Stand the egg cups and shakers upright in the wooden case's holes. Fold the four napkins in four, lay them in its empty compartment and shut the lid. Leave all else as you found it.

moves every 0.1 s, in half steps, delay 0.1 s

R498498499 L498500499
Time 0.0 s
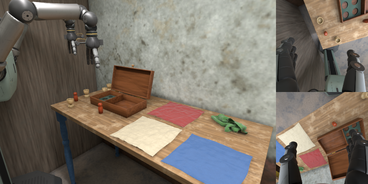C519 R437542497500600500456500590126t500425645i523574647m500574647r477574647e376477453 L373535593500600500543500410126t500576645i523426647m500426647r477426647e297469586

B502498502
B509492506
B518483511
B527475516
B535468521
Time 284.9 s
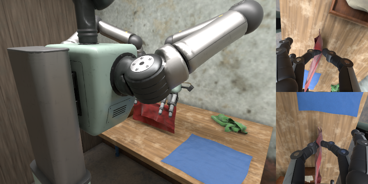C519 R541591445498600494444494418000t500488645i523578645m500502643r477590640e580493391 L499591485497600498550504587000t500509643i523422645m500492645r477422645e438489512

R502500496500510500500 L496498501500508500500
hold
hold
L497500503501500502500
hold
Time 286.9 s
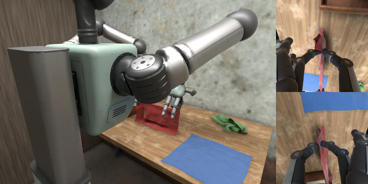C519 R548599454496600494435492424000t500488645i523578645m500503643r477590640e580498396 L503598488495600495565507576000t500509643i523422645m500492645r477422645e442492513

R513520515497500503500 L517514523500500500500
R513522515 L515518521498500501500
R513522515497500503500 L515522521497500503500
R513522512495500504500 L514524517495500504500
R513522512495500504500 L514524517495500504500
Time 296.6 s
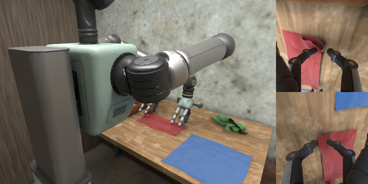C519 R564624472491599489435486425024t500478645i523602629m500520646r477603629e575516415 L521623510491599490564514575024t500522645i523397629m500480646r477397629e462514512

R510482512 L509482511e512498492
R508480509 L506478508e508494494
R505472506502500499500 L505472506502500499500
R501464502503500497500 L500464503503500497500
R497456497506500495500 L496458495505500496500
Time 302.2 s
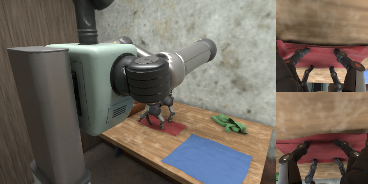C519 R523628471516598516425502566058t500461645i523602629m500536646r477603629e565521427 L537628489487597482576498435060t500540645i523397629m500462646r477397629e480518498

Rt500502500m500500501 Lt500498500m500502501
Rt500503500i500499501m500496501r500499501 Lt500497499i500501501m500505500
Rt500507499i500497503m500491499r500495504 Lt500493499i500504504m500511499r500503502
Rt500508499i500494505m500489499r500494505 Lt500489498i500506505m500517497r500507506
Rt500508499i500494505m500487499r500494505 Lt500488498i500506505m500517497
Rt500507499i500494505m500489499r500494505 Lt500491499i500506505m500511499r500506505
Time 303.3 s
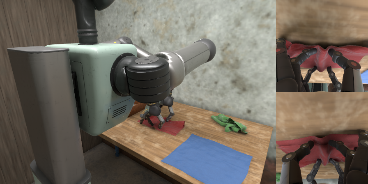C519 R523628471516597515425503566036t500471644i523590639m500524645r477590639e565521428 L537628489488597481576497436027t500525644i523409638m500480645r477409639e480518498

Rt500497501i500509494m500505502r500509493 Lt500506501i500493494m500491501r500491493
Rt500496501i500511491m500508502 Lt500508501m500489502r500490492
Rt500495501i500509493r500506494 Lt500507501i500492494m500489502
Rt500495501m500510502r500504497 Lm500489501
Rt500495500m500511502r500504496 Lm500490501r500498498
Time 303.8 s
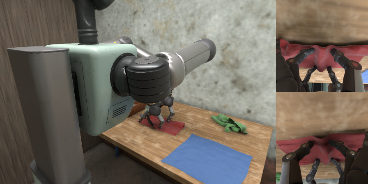C519 R523628471517597515425503566038t500469645i523601630m500525645r477598633e565521428 L537628488487597481576497436041t500532645i523400631m500473646r477399630e480518498

Rt500495500m500512502 Lm500490502
Rt500495500m500512502r500503497
Rt500498500m500513502
Rt500501500m500507502 Lt500499500m500498501
Rm500501501 Lt500497499m500503500r500500501
Rt500506499i500498501m500494500r500498502 Lt500494499i500503503m500508499r500502502
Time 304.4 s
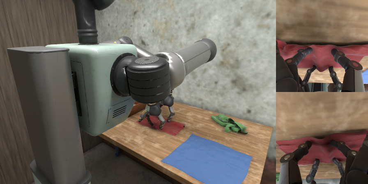C519 R523628470516597515425502566046t500465645i523603629m500528645r477602629e565521427 L537628488487597482576498436047t500533645i523398629m500468646r477398629e480518498

Rt500510498i500495504m500487498r500494505 Lt500491498i500506505m500512498r500506505
Rt500513497i500494505m500483496 L499504498499500498500t500490498m500513497r500506505
Rt500512498i500494505m500485496r500494505 Lt500490498i500506505m500512497r500506505
Rt500504500i500494505m500499501r500494505 Lt500494499i500506505m500506499r500506505
Rt500500502i500493505m500507504r500493505 Lt500498501i500507505m500500502r500507505
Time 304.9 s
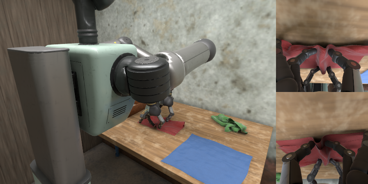C519 R523628471517597515425503566020t500475643i523597634m500513642r477597634e564521428 L537629489488597481576497436024t500523643i523404634m500482643r477403634e479519498

Rm500507504 Lm500496502
Ri500499500m500506502r500500499 Lt500502501i500500499m500495502r500501500
R499504498t500498501i500507494m500508502r500508494 Lt500505501i500492494m500493502r500492494
Rt500497501i500512491m500510502r500512491 Lt500507501i500488491m500492502r500488491
Ri500510493m500510502r500509493 Li500490492m500492502
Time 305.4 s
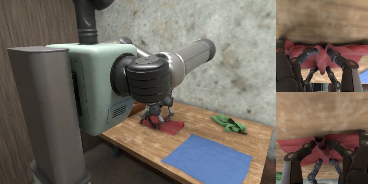C519 R523628471517597515425503566024t500476644i523592637m500517645r477593637e564521428 L537628489488597481576497436023t500522644i523407637m500481645r477407637e479518498

Rt500496501i500506495m500510502r500505496 Lt500505501m500492502
Rt500495501m500511502 Lt500502500m500492502
Rm500511502r500501499 Lt500501500i500497497m500492502
Rt500495502m500511503 Li500497498m500492502
Rm500511503 Lm500492503
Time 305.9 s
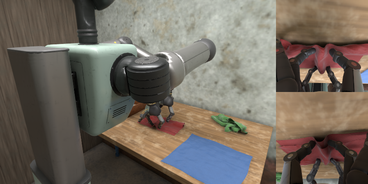C519 R523628471517597515425503566031t500474644i523602629m500522645r477602629e564521428 L537628488488597481576497436034t500528645i523401632m500476645r477398630e479518498

Rt500496501m500511503 Li500497497
Rt500496501m500511503
Rt500496501m500511503 Li500499499m500493502
Rt500500501m500505502 Lt500499500m500498501
Rt500503499i500499501m500499500 Lt500498500i500501501m500503500
Rt500508498i500496504m500491498r500496504 Lt500493498i500504504m500510497r500502502
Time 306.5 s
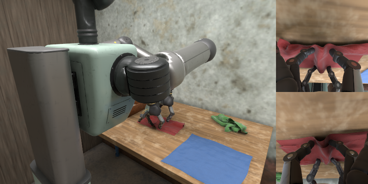C519 R523628470517597515425503566035t500472645i523603629m500524646r477602629e565521428 L537628488488597481576497436035t500528645i523397629m500475646r477398630e480518498

Rt500512497i500494505m500485496r500494505 Lt500489497i500506505m500516495r500506505
Rt500513496i500494505m500483495r500494505 Lt500488496i500506505m500518494r500508506
Rt500515496i500494505m500484495r500494505 Lt500489497i500506505m500514496r500507506
Rt500508498i500494505m500494499r500494505 Lt500495500i500506505m500503501r500506505
Rt500503501i500493505m500501502r500493505 Lt500499502i500507505m500497503r500507504
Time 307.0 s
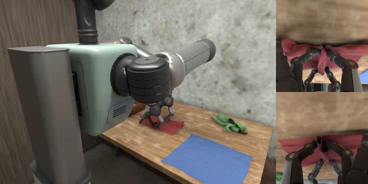C519 R523629471517597515425503566007t500483642i523596634m500508641r477596634e564521428 L537629489488597481576497436006t500516642i523404634m500492641r477405635e479519498

Rm500505503
Rt500498502i500500499m500506503r500500499 L499498498t500502501i500500499m500495502r500498498
Rt500495502i500507494m500509503r500508494 Lt500505502i500492494m500493503r500487490
Rt500493502i500511492m500510503r500511492 Lt500506502i500489492m500491503r500486490
Rt500492503i500510492m500509503r500510492 Li500490492m500492502
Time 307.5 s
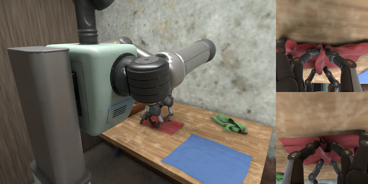C519 R523628471517597515425503566008t500486642i523592637m500511644r477592637e564521428 L537628489488597481576497436011t500516643i523408637m500488645r477411640e479518498

Rt500492503i500506495m500510503r500506495 Lt500504501i500494495m500492502
Rt500492503m500510503 Lm500492502r500496496
Rt500492503m500510503r500503497 Lm500493502r500496496
Rt500496502m500505502r500501498 Lt500499500m500496501
R500504497t500501500i500499501m500497500r500499500 Lt500496499i500501501m500504499r500497497
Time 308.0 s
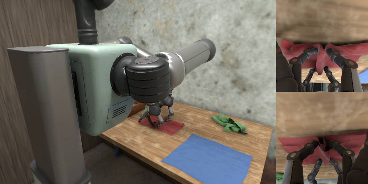C519 R523628471517597515425503566018t500481644i523602629m500517645r477602630e564521428 L537628488488597481576497436022t500521645i523397629m500482646r477402633e479518498

Rt500505499i500495504m500492498r500497502 Lt500493498i500504503m500509498r500499499
Ri500494505r500496504 L497500500t500491497i500507506m500512496r500503502
Ri500494505r500497502 Lt500491497i500506505m500512496r500504503
R497502500t500508498i500494505m500492497r500498502 Lt500491497i500506505m500511496r500504503
Rt500509497i500493505m500490496r500496503 L499498498t500492498i500506505m500509497r500502502
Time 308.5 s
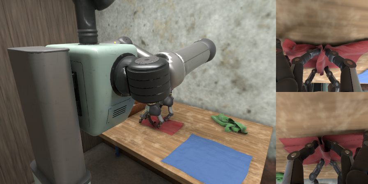C519 R523628470517597515425503566010t500483644i523597634m500511644r477594636e564521428 L537628489488597481576497436004t500514643i523403634m500492643r477407637e479518498

R498500501t500511496i500493505m500488495r500493504 L499496498i500507505r500501501
R500498500t500511496i500493504m500488495r500495503 Lt500491497i500504503m500511495
Rt500515493i500493504m500481490r500497502 L499496498t500485493m500521489
R499496498t500511496i500493504m500487495r500494503 Lt500484492i500502501m500522488
Rt500505499i500493504m500495499r500494503 Li500501501m500523488r500501500
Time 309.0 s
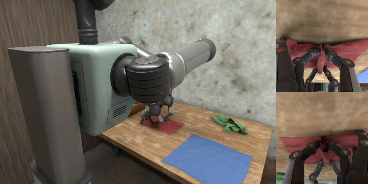C519 R523628471516598515425503566000t500489643i523588640m500506642r477588640e564521428 L537628489488597481576497436001t500511643i523410639m500493643r477410640e479518498

Rt500506498i500493504m500494498r500496502 Lt500484492
Ri500494503r500496502 Li500502501
Rt500508497m500491497r500496502 Lt500483492i500502501
R500500497t500511495m500487494 L499498498
R500494497t500513494i500495502m500484492 L499492498i500503501m500523487
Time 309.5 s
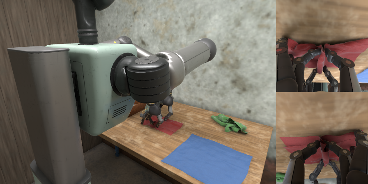C519 R523628471516598515425502566000t500488644i523583643m500506643r477581644e565521427 L537628489488597481576497436000t500512643i523413641m500493643r477416643e479518498

R499484498502500499500t500515493m500481490r500498501 L500482500i500503502
R497474500t500514494i500496502m500483492 L500472500503500500500i500504502
R497466497t500508497m500492497r500498501 L499464498504500502500i500504502
R497464497503498500500t500507497r500499500 L499462498i500502501
R499464498t500508497 L499466498503500500500i500502501
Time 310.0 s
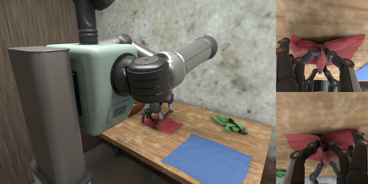C519 R523623471516597516425502566000t500489644i523578645m500506644r477578645e565517426 L537622489487598483576498436000t500511643i523417643m500493643r477416643e479514498

R499470498 L499470498i500502501
R499478498 L499478498501502502500
R499488498 L500486500
Ri500501500 Li500501500
L499500498
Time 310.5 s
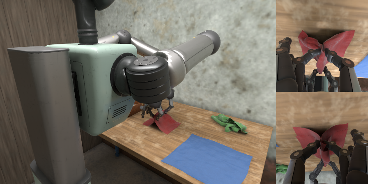C519 R523616470516597517424501565000t500489644i523577646m500506644r477577645e566513424 L537616489486598484576500435000t500511643i523420644m500493644r477416643e478509497

Li500501500
Li500502501
Ri500500499
hold
R497500500
hold
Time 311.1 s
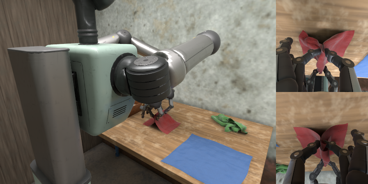C519 R523616470516597517424501565000t500489644i523577645m500506644r477577645e566513424 L537616489486598484576500435000t500511643i523422645m500493644r477416643e478509497

hold
hold
R499490498502500499500 L499490498
R497480500e497478497 L497480500502500499500
R496466501e490458495 L497464500
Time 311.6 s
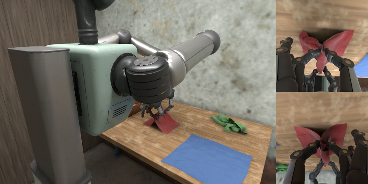C519 R523615471516597518424501565000t500489644i523578645m500506644r477577645e566513424 L537615489486598484576500435000t500511643i523423645m500493644r477416643e478509497

R497452503e487442490 L497450503502500499500
R497444503502500499500e488446486 L497444503502500499500
R495442504e493456485 L497442503503500497500
R494442505e490456485 L494440505
R492440509502500499500e477440485 L491440508502500499500
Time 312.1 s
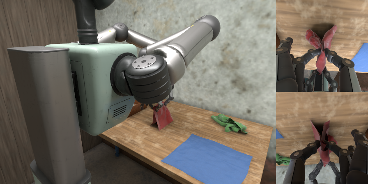C519 R522601472517597519424501565000t500489644i523578645m500506644r477577645e563500422 L537601490488598486576500435000t500511643i523423645m500493644r477416643e475501496

R486442514e473444489 L488442513503500497500
R482446515502500499500i500500501e475460495 L482446515
R477448522503500497500 L477448519502500499500
R474456525503500497500 L474454525503500497500
R466460531503500497500i500499500e459474514 L466460531
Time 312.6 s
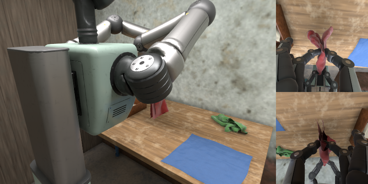C519 R518587477518596521424500565000t500489644i523579645m500506644r477577645e557487419 L533586495490599488576500435000t500511643i523423646m500493644r477416643e468491497

R460470534503500497500e442466515 L459470535502500499500
R453480540503500497500e436474523 L451480539503500497500
R448492544e441494532 L447490542
R447498545502500499500 L447496545
R450500543503500497500 L450500543502500499500
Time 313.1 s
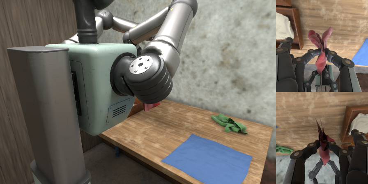C519 R506581487520595522424501565000t500489644i523577645m500506644r477577645e542482425 L521580506492599490576500435000t500511643i523423646m500493644r477416643e455485501

R453500540 L450500540
R456500535 L456498535503500500500
R468500524503500500500 L468498524503500500500
R480498514 L482500513
L493500504
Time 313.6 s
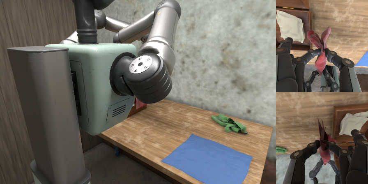C519 R495581497521595524424501565000t500489644i523578645m500506644r477577645e530484433 L510581515493599492576500435000t500511643i523423646m500493644r477416643e444483506

R499498498
R500500497502500499500
hold
hold
hold
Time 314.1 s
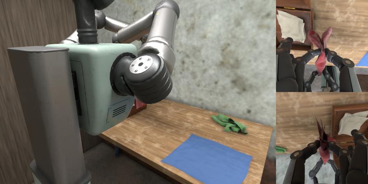C519 R495581498522595524424501565000t500489644i523578645m500506644r477577645e528485433 L509581516493599492576500435000t500511643i523423646m500493644r477416643e444483506

R502498496
L503496497
hold
R500498497 L500498497
hold
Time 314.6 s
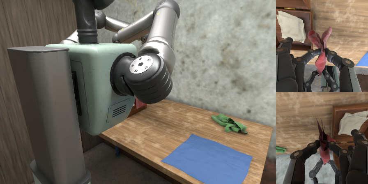C519 R495581497522595524424501565000t500489644i523578645m500506644r477577645e528484433 L510580516493599492576500435000t500511643i523423646m500493644r477416643e444483506

hold
hold
B500503500
B500512500
B500525500
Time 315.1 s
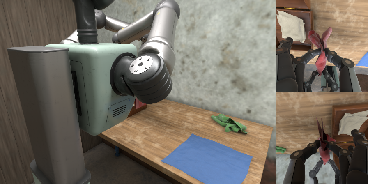C519 R495581497522595524424501565000t500489644i523578645m500506644r477577645e528484433 L510580516493599492576500435000t500511643i523423646m500493644r477416643e444483506

B500538499
B501548499
B501554499
B501557500
B500557499
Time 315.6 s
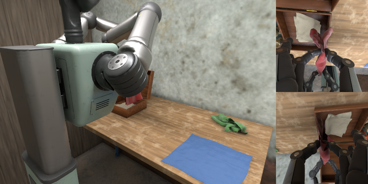C519 R477581513522595524424501565000t500489644i523578645m500506644r477577645e512484447 L491580532493599492576500435000t500511643i523423646m500493644r477416643e428483520

B500555499
B500547499
B501539500
B501529500
B500516500
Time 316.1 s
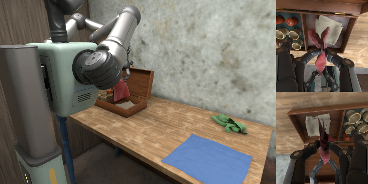C519 R457581531522595524425501566000t500489644i523578645m500506644r477577645e492484465 L472581549493599492576500434000t500511643i523423646m500493644r477416643e407483538

hold
hold
hold
hold
hold
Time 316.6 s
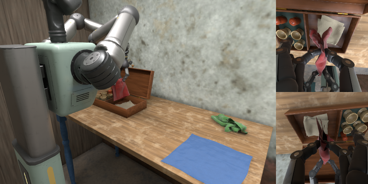C519 R456581531522595524425500566000t500489644i523578645m500506644r477577645e489484467 L471580549493599492575501434000t500511643i523423646m500493644r477416643e404483541

hold
hold
hold
hold
hold
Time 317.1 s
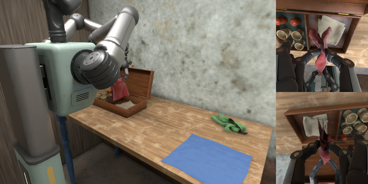C519 R455581532522595524424501566000t500489644i523578645m500506644r477577645e488484467 L470580550493599492576500434000t500511643i523423646m500493644r477416643e404483541

hold
hold
hold
hold
hold
